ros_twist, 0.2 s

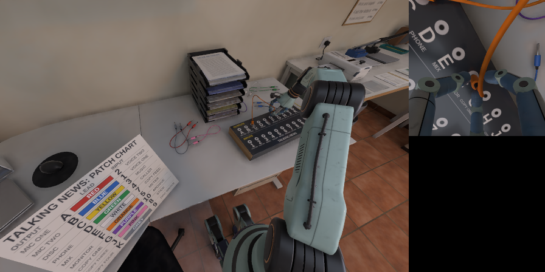R 498 -422 830, 22 16 -96, 59 -81 0, 25, tips 0 -19 146, 18 10 147, -18 11 147. Base. Camera 54 185 1393, 58 -21 -79, -34 -94 0

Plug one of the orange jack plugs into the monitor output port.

twist: {linear: {x: -0.003, y: 0.010, z: 0.026}, angular: {x: -0.49, y: 0.72, z: 0.00}}
gripper: {position: 0.025}
thumb: {thumb_x: 0.000, thumb_y: -0.009, thumb_z: -0.001}
index: {index_x: 0.000, index_y: 0.000, index_z: 0.000}
middle: {middle_x: 0.008, middle_y: -0.005, middle_z: -0.001}
cmd_vel: {linear: {x: 0.000, y: 0.000}, angular: {z: 0.00}}
